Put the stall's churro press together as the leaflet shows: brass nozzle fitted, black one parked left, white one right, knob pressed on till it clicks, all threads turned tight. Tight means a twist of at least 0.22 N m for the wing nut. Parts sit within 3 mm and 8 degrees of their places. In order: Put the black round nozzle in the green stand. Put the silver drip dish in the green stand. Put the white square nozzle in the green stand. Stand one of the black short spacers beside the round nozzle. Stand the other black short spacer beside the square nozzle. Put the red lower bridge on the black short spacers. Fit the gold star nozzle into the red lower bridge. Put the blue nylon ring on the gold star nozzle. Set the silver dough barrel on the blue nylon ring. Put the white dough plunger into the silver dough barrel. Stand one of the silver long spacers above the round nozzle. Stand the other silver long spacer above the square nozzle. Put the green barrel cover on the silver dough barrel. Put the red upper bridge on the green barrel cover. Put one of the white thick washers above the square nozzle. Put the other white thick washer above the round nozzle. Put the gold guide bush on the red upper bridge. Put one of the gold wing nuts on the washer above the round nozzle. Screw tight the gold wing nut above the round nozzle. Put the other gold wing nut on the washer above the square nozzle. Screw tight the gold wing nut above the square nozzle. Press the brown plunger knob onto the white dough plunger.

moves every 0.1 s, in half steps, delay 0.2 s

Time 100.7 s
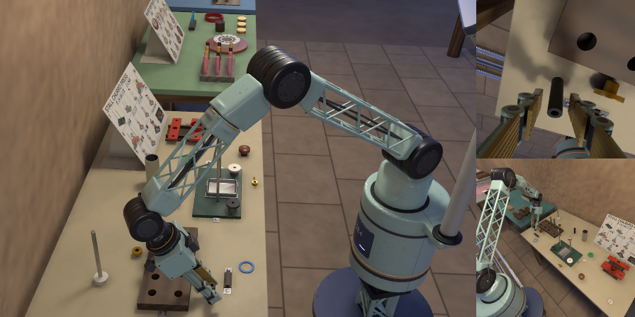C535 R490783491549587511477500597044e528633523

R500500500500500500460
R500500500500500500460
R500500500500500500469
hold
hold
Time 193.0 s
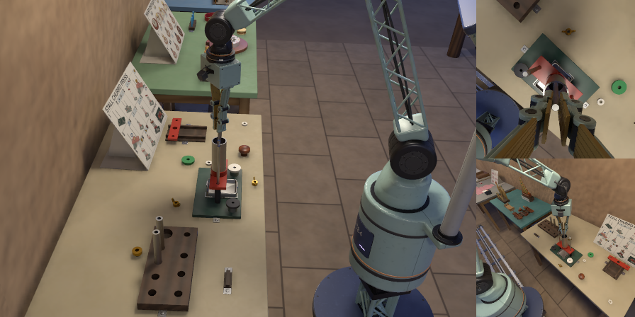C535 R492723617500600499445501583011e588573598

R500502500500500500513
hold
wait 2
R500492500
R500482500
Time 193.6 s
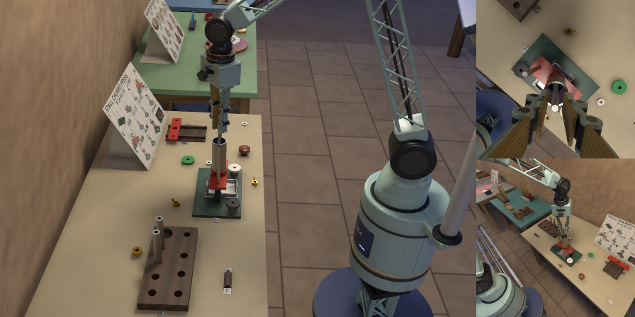C535 R492723617500600499445501583024e588573598

R500462500
R499440498
R497430490500500500520
R491438478500498500500
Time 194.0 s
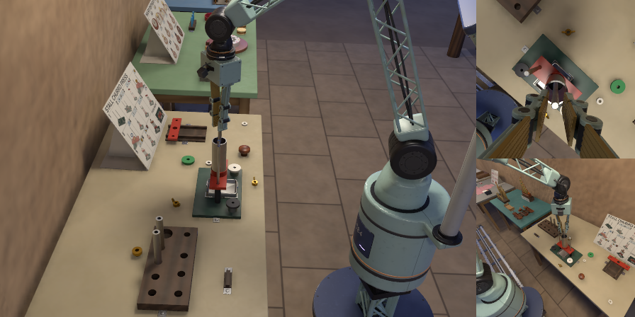C535 R492719617500600499445500583024e590572597

R480462460
R471490440499496498500
R464514423499496498500
R459528412499496498500
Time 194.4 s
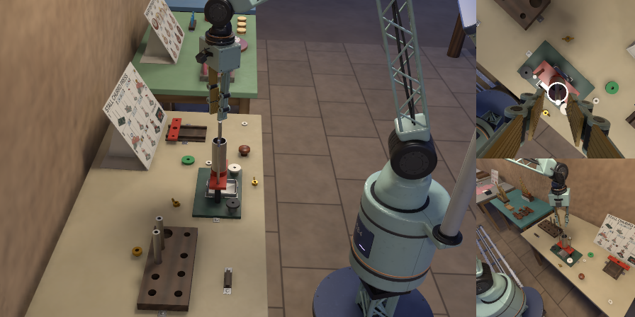C535 R490706612499600500444500583044e595570595

R456536409498496501500
R455540407498494501500
R458542408499494502500
R457542406497494503500
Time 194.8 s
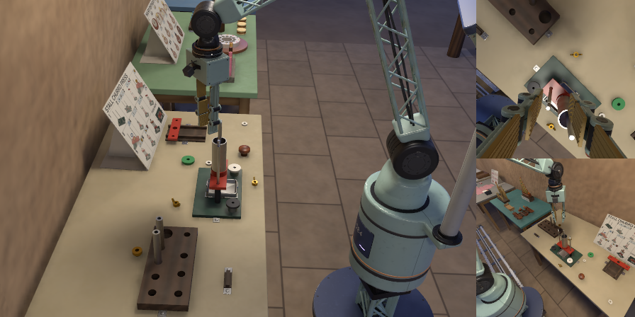C535 R482711595501600501442500581044e586573589

R458542408
R456544409496496501500
R458544408496494501500
R457542406497494503500
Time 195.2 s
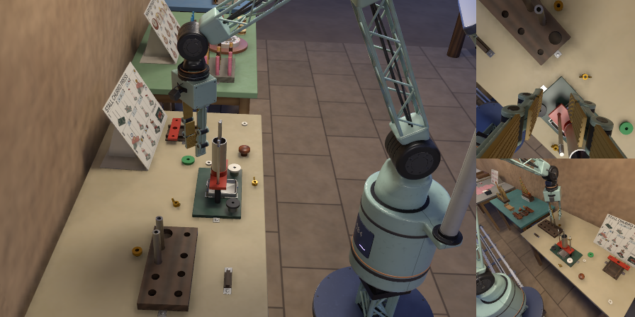C535 R473719576501600501439500579044e575578581

R458542408497494503500
R458542408497496503500
R456544409497496503500
R458542408497494503500
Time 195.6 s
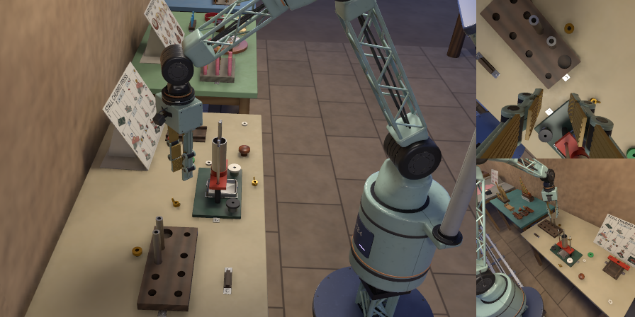C535 R464728556501600501436500577044e564585572

R456542411497494503500
R460538416497496503500
R465534427497496503500
R474528441
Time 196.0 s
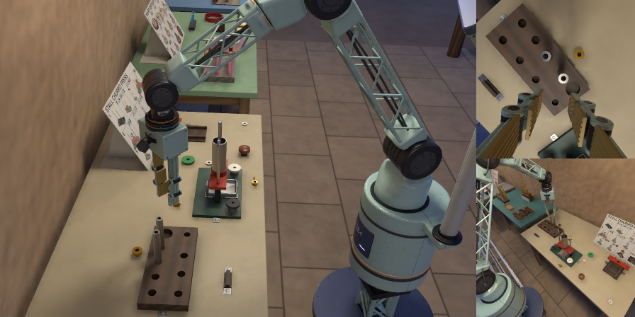C535 R454738535501600502433500574044e551595559

R479520458497498503500
R486514473
R493506485
hold
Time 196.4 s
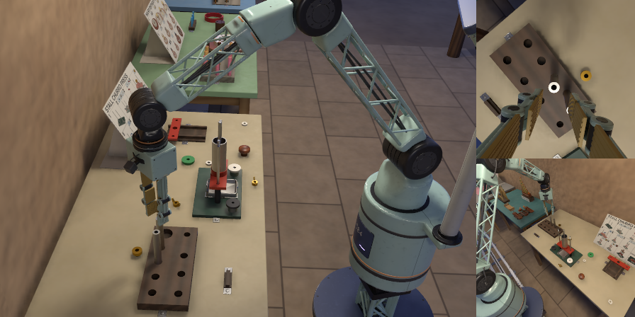C535 R449743525501600502432500573044e546600554

hold
hold
hold
R500510500
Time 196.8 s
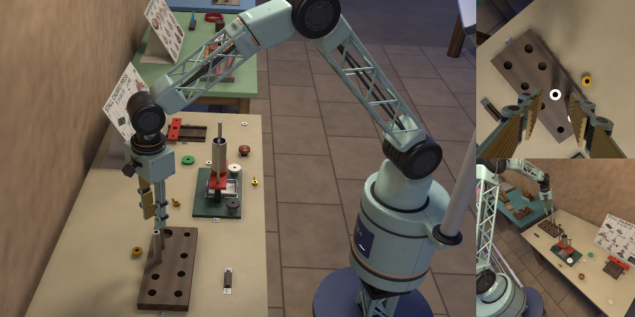C535 R448743523500600501431500573044e546600553

R500522500
R500540500
R502552501
R500558500
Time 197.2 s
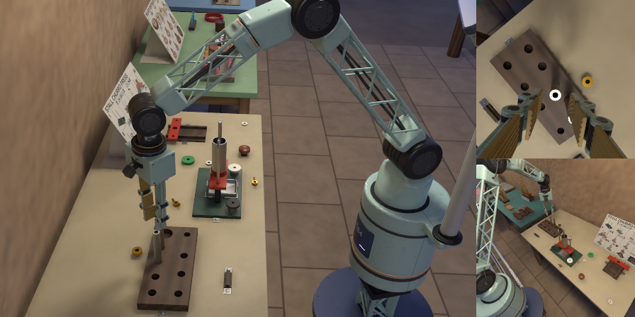C535 R448746523500600500431500573044e545601553

R500556500
R500546500
R500536500
R500522500
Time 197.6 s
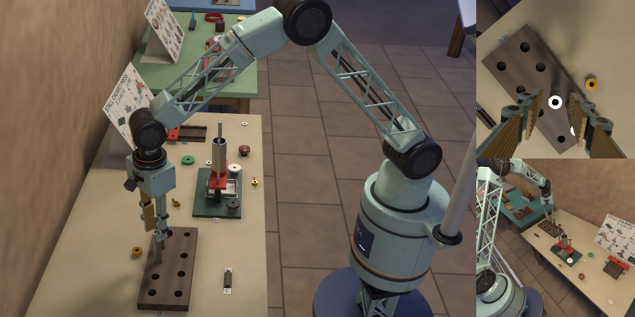C535 R448757523500600500431500573044e541605552

R500516500
R502508499
hold
R500500500
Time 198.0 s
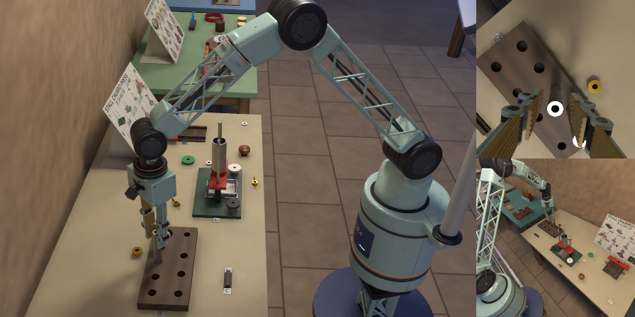C535 R448763523500600500431500573044e538608551

hold
R500502500500500500460
R500500500500500500460
R500500500500500500460
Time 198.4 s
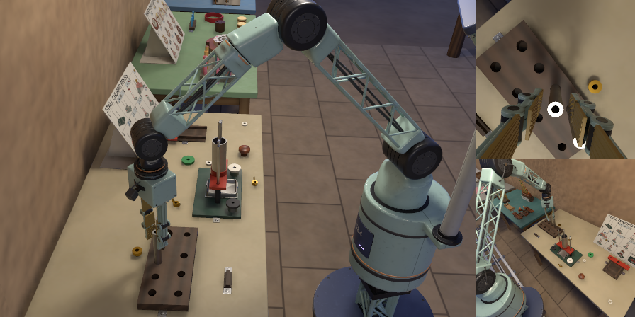C535 R448763523500600500431500573044e538608551

R500500500500500500466
hold
hold
R500498500
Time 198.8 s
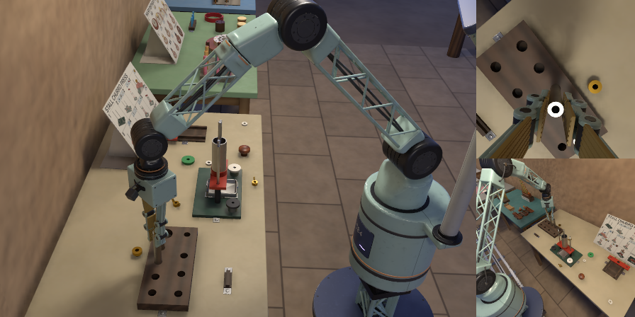C535 R448763523500600500431500573021e538608551

R500488500
R500476500
R500464500
R501458502
R503448503
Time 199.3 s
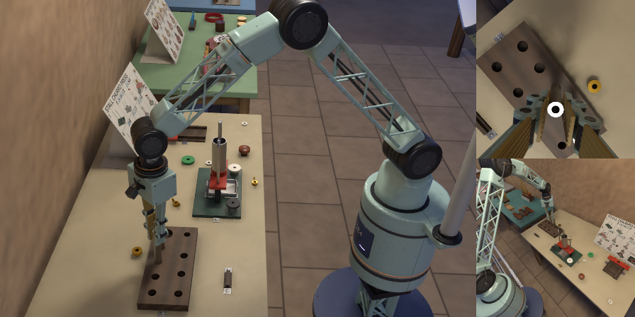C535 R448761523500600500431500573021e539607552

R509440508500498500500
R530432522
R549428538499496498500
R563428550499496498500
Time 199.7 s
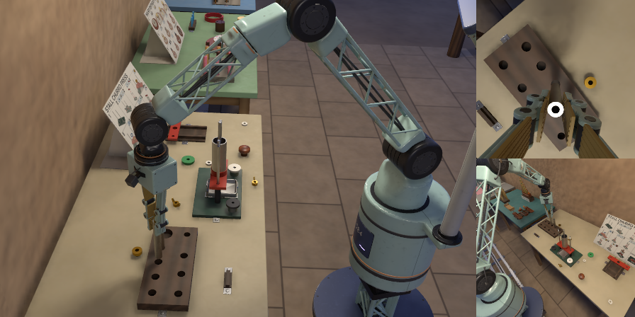C535 R449751523500600500431500572021e544602553

R569430555501496498500
R572432560501496498500
R569432563503494495500
R564434566503494495500
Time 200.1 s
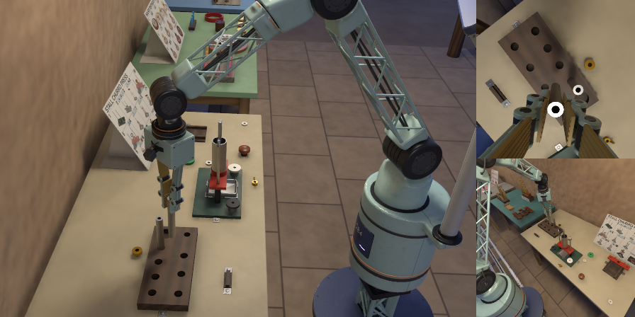C535 R461736533498600499429499571021e559589561

R561432570503496495500
R556432575503496495500
R550434577503494495500
R543434581503494495500
